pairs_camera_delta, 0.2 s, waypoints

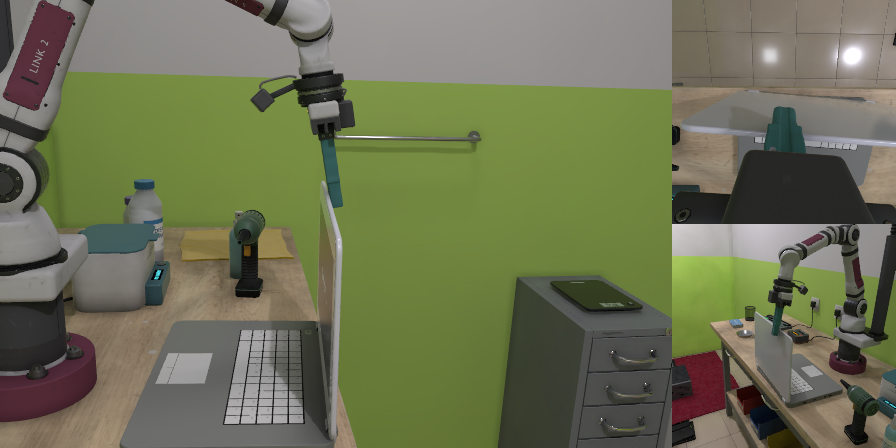R 0 -37 880, 14 96 26, 7 25 -97, 0. Camera 438, 3 -97 -25

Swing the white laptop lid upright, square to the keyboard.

position x=+10 y=-6 z=-1 grip=+1
